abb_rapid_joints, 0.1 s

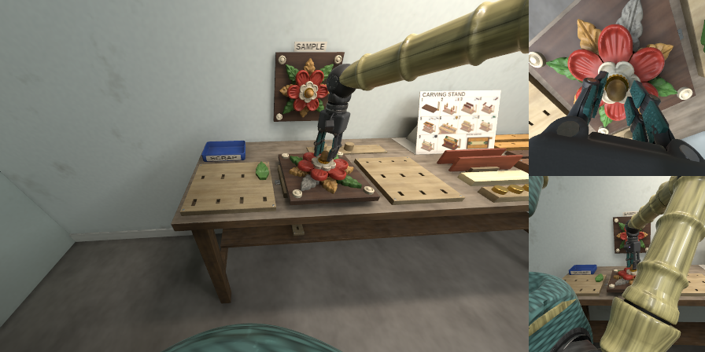R joints 142 15 42 94 -38 -68 73, 739 -21 87, 0 0 -100, 46 89 0, 40. Torso joints 413. Camera 133 25 405, 76 24 -60, 30 -96 0
MoveAbsJ [141.6,15.1,42.4,94.1,-37.8,-68.0,73.3], vmax, fine, tool0;
g_MoveTo 40.0;
Set_torso [413.0];

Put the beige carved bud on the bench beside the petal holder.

MoveAbsJ [141.4,15.4,42.8,94.1,-38.2,-68.3,72.5], vmax, fine, tool0;
